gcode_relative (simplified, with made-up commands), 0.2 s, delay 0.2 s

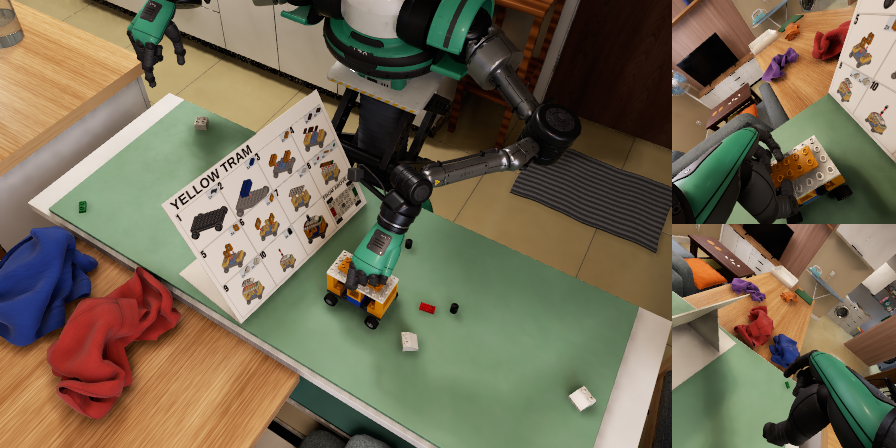R 499 -247 335, 0 0 -100, 100 2 0, 47, tips 15 4 124, 15 89 125, 6 43 74, -10 40 66, -21 39 59. L 584 279 111, -4 -8 -100, -100 0 4, 16, tips 16 -25 107, 18 -67 108, 6 -45 63, -10 -43 56, -22 -41 51. Base. Camera 1110 548 1017, -53 -33 -78, -53 84 0

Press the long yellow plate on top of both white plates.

T1 G91 G1 X0.0 Y0.0 Z0.0 A0.0 B0.0 C0.0 S46.8
T2 G91 G1 X-0.9 Y-0.4 Z1.1 A0.0 B0.1 C0.5 S0.7
